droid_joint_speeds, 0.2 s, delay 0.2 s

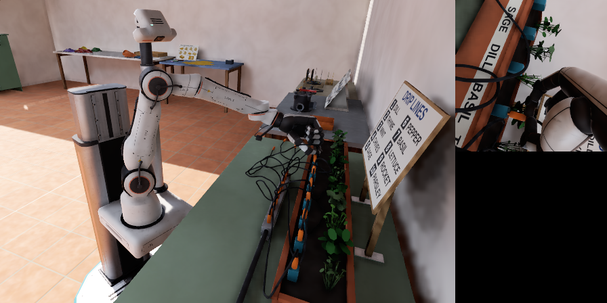R joints -63 8 104 -96 39 17, 525 512 981, 87 -21 -45, 24 97 1, 0, tips 26 59 153, 34 75 158, 9 64 89, -14 61 79, -31 60 72. Torso joints 306. Base. Camera 882 -432 1420, -60 68 -43, 74 67 3

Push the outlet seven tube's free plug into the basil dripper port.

[-0.08, 0.10, -0.12, 0.11, 0.32, -0.14, 1.00, 0.000, 0.000, 0.000, 0.000, 0.000, 0.000, 0.000, 0.000, 0.000, 0.000, 0.000, 0.000, 0.000, 0.000, 0.000, 0.000, 0.000, 0.000, 0.00]
